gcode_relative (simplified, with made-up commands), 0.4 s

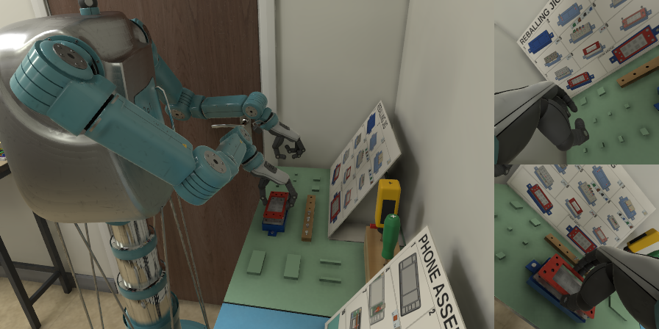R 414 63 53, 0 0 -100, 97 -26 0, 51, tips 15 14 124, 21 80 125, 4 80 125. L 480 271 87, 1 -1 -100, -100 0 -1, 8, tips 18 -31 106, 18 -64 108, 6 -43 74. Base. Camera 328 -820 624, 1 89 -45, 100 -4 -6

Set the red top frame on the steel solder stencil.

T1 G91 G1 X0.3 Y0.2 Z-5.6 A-0.9 B0.2 C0.0 S35.9
T2 G91 G1 X0.0 Y0.0 Z0.0 A0.0 B0.0 C0.0 S8.0
